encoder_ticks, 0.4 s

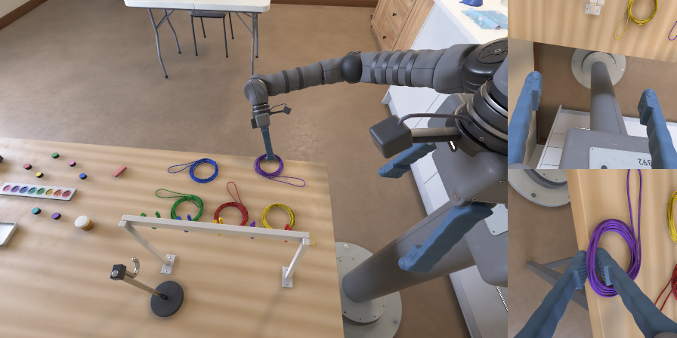R joints 52 47 -61 68 -107 108 -30, 512 -283 7, -28 59 -76, -3 78 62, 6. L joints 118 38 -75 124 -99 128 -133, 319 119 406, 0 0 -100, 0 -100 0, 124. Camera 506 287 707, 7 -58 -81, -99 -12 0
2638,2588,1358,2823,832,3272,1711,6,3387,2478,1190,3454,920,3504,537,124

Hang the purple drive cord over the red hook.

2637,2596,1359,2832,829,3271,1718,0,3387,2478,1191,3454,920,3504,537,124
